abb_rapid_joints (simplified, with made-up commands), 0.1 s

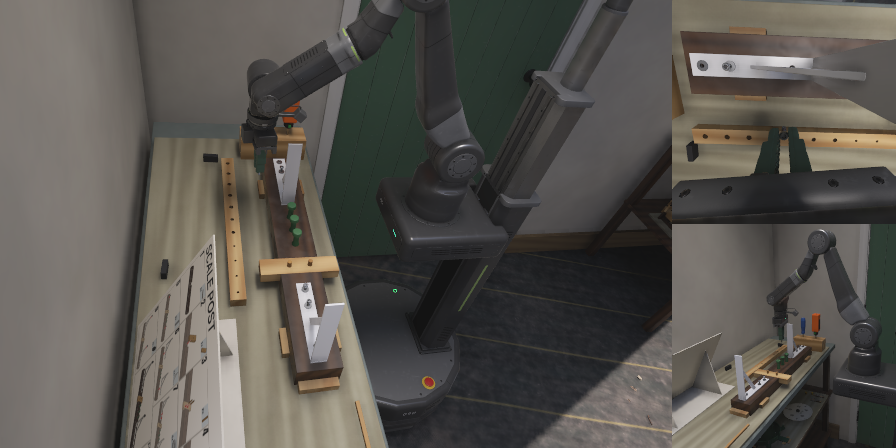R joints 2 35 93 1 52 -9, 521 -77 156, 0 1 -100, -13 99 1, 10. Torso joints 522. Base. Camera 645 829 871, -27 -67 -69, -96 21 17
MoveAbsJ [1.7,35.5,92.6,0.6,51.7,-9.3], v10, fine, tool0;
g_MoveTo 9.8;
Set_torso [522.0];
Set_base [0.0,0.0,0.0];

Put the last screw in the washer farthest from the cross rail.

MoveAbsJ [7.8,35.0,95.0,0.2,50.2,-16.2], v400, fine, tool0;
g_MoveTo 0.0;
Set_base [-0.1,0.1,0.0];
